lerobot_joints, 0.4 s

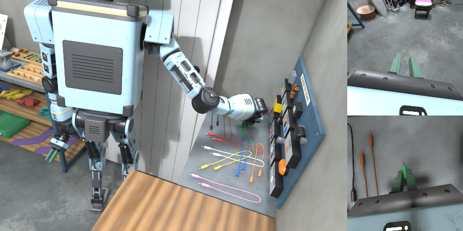R joints -31 39 60 66 84 -68 -71, 96 -761 817, 52 0 -85, 1 -100 1, 10. L joints 19 15 -117 30 91 -58 1, -120 326 504, -80 26 -55, 42 89 -20, 22. Torso joints 508. Base. Camera -1047 -377 1598, 82 2 -58, 10 -99 11
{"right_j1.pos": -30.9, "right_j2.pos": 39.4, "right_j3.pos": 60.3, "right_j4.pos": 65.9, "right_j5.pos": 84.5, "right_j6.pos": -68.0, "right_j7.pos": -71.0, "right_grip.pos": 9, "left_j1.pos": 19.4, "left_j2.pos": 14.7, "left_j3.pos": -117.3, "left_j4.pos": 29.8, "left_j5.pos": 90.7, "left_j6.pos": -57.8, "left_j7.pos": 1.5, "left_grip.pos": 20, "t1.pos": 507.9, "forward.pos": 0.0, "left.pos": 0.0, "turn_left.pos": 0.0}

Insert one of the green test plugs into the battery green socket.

{"right_j1.pos": -36.3, "right_j2.pos": 36.1, "right_j3.pos": 65.6, "right_j4.pos": 78.8, "right_j5.pos": 79.1, "right_j6.pos": -65.1, "right_j7.pos": -49.1, "right_grip.pos": 0, "left_j1.pos": 19.4, "left_j2.pos": 14.7, "left_j3.pos": -117.3, "left_j4.pos": 29.8, "left_j5.pos": 90.7, "left_j6.pos": -57.8, "left_j7.pos": 1.5, "left_grip.pos": 20, "t1.pos": 508.0, "forward.pos": -0.1, "left.pos": 0.0, "turn_left.pos": 0.0}
